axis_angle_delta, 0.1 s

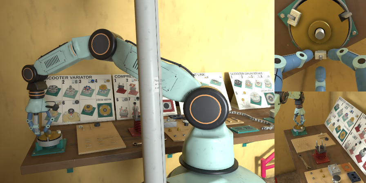R 454 461 71, 1 2 -100, -33 95 1, 28, tips 0 -23 147, 20 11 147, -17 10 146. Base. Camera -444 421 411, 88 -42 -20, -43 -90 1

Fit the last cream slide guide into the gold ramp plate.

position: 0.0 0.1 0.3; gripper: 2.9; thumb: 0.0 0.0 0.0; index: 0.0 0.0 0.0; middle: 0.0 0.0 0.0
